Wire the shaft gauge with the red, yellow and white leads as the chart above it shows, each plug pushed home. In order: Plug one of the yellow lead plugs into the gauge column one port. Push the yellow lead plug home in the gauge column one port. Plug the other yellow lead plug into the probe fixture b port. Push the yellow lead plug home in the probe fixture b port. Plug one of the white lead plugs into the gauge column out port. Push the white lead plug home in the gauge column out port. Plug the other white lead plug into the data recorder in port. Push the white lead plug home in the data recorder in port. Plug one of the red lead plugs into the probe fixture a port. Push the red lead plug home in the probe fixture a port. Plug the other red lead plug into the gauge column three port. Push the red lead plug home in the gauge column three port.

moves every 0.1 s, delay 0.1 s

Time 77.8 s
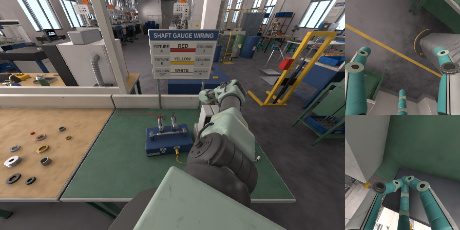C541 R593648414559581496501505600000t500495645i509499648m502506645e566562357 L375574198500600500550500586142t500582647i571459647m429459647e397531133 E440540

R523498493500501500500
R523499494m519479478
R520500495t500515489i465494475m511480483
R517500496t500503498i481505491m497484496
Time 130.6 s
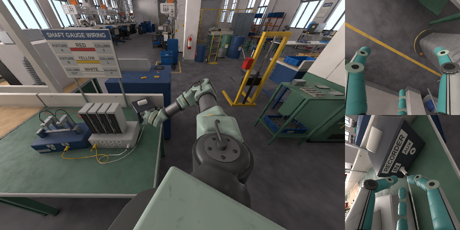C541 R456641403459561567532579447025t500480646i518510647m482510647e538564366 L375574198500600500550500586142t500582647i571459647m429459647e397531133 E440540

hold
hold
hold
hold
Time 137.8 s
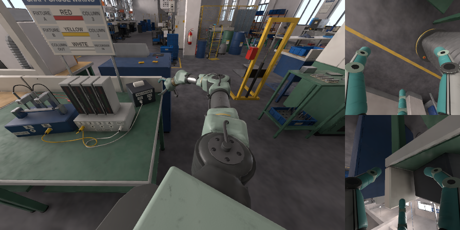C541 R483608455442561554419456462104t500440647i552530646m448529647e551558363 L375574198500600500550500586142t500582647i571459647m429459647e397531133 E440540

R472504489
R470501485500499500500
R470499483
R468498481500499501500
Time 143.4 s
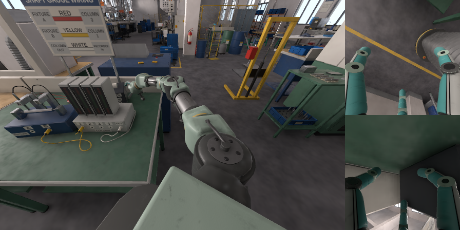C541 R421610445440563549421458456099t500440647i544520647m447535646e503561365 L374574198500600500550500586142t500582647i571459647m429459647e395532132 E440540

R487495489i529545485m501497500
R498489487i528545484m501495500e514486505
R510482485i526544483m500495500
R519473482i525542483
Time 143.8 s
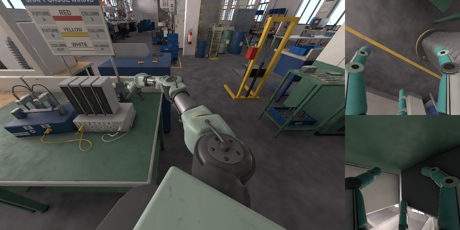C541 R421610445440563550420459455104t500440647i551527647m448533646e504560364 L375574197500600500550500586142t500582647i571459647m429459647e396532132 E440540

R523466479
R522466479i516531486
R517470482i507523490
R511477487i501515495
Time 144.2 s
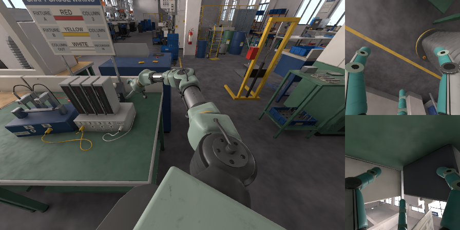C541 R429603441439562550421458456121t500440647i567552640m448531646e517552367 L375574197500600500550500586142t500582647i571459647m429459647e397531132 E440540

R506485492i494506500
Ri489495505
Ri484487508
Ri482483508
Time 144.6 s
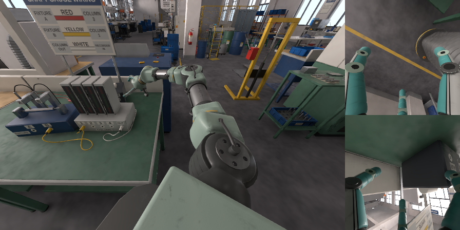C541 R432598438438561550421456457126t500440647i567563636m448530646e524550367 L375574198500600500550500586142t500582647i571459647m429459647e397531133 E440540

Ri482480508
Ri480477507
Ri477476507
Ri492485503
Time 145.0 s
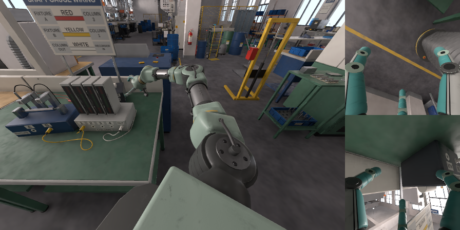C541 R432597438438561549422455457118t500440647i561553642m448530646e525550367 L375574198500600500550500586142t500582647i571459647m429459647e397531133 E440540

Ri504492501
R500498497i500491500m506496500
R498500496t500508500i493490500m511494500
R496503495t500511500i491493500m511494500
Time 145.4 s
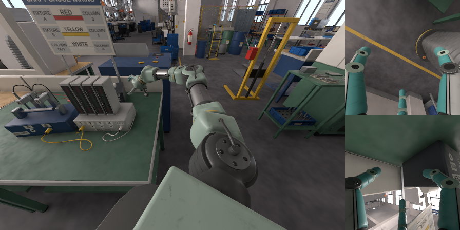C541 R432597438438561550421455457101t500440647i548530647m448530646e524550367 L375574198500600500550500586142t500582647i571459647m429459647e397531132 E440540

R494507493t500511500i491494500m511494500
R492510492t500508500i496497500m504497500
R491511491t500505500i496498500m504497500
R491511491t500504500m504498500
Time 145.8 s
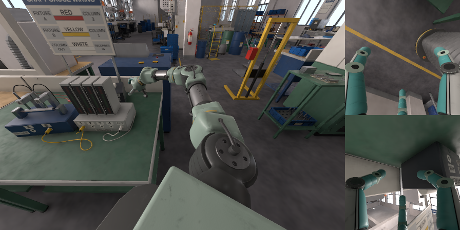C541 R430599437438561550421455457076t500452647i538522647m461523646e523550367 L375574198500600500550500586142t500582647i571459647m429459647e397531132 E440540

R491510491t500505500
R492509492t500504499i494497498m505497499
R493509492t500502500i500499500m501499500
R493507494t500501500i501500500
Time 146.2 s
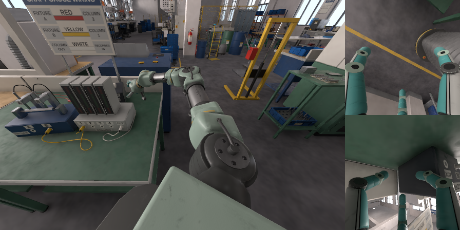C541 R428603435438561550421455457067t500457647i535521647m464521646e521551367 L375574198500600500550500586142t500582647i571459647m429459647e397531132 E440540

R488505496
R484502499
R480500501
R479499502
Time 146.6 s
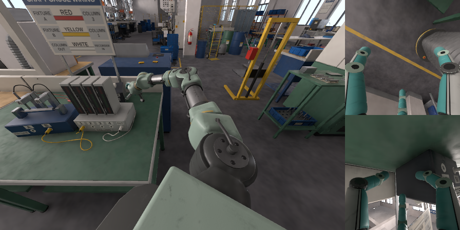C541 R424605434438561550421455457067t500458647i536520647m464520646e518552367 L375574198500600500550500586142t500582647i571459647m429459647e397531132 E440540

R477499501
R474500502
R472501502i499506501
R471502503i498510501
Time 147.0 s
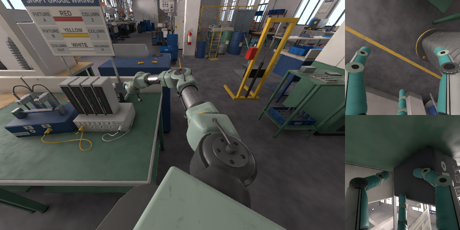C541 R419605435438562548422456456066t500458647i538511645m464520646e511553367 L375574198500600500550500586142t500582647i571459647m429459647e396531133 E440540

R472503503i497515502
R477503502i497520503e476501495
R487501501i497524504m500503501e489495497
R500496499i497527504m500504501e504492501
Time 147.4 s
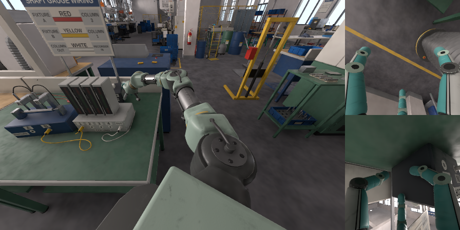C541 R416605436438563547422456455064t500458647i539503644m465518646e507554367 L374574198500600500550500586142t500582647i571459647m429459647e395531134 E440540

R516487498i498529504m500505501e524487503
R529477497i499529503e538484504
R538469495i500528501m500501500
R542467493i499523499m500499500
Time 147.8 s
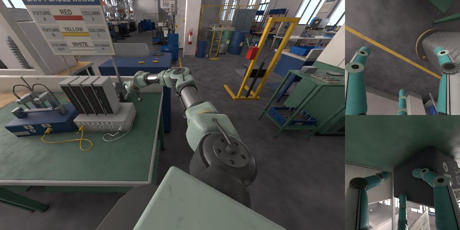C541 R422605435439562548421457455066t500458647i537515648m465522647e514552366 L375574198500600500550500586142t500582647i571459647m429459647e397531132 E440540

R536477494i499516498
R525487498i499496499
Ri499488500
R504498500i500486500
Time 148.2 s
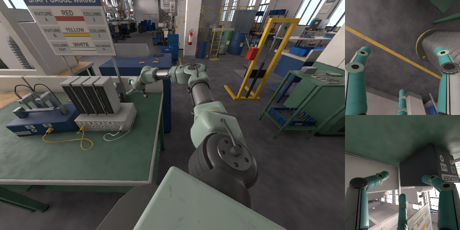C541 R432597435438561550421455457074t500458647i535537646m464521647e527549367 L375574198500600500550500586142t500582647i571459647m429459647e397531133 E440540

Ri501490500
Ri501494500
R502497498
hold
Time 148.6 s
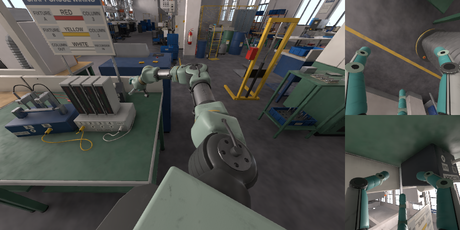C541 R433597434438561550421455457068t500458647i536523647m464521647e528548367 L375574198500600500550500586142t500582647i571459647m429459647e397531132 E440540

hold
hold
hold
R501499499
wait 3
